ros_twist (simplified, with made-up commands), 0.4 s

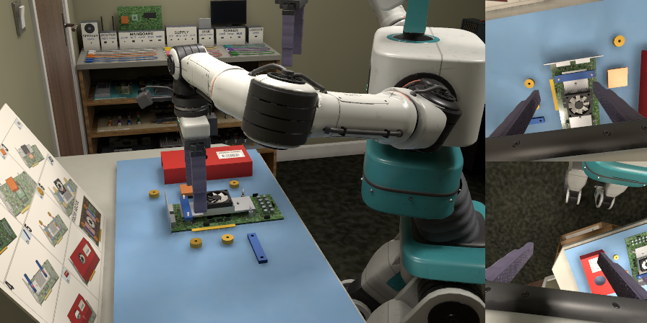R 339 -155 1126, 0 0 -100, 0 100 0, 128. L 452 250 932, -1 0 -100, 46 -89 -1, 105. Base. Camera 137 1061 1393, 24 -88 -41, -97 -26 0

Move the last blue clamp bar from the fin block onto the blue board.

right_twist: {linear: {x: 0.000, y: 0.000, z: 0.000}, angular: {x: 0.00, y: 0.00, z: 0.00}}
right_gripper: {position: 0.128}
left_twist: {linear: {x: 0.058, y: -0.023, z: -0.027}, angular: {x: 0.00, y: 0.00, z: 0.00}}
left_gripper: {position: 0.105}
cmd_vel: {linear: {x: 0.000, y: 0.000}, angular: {z: 0.000}}
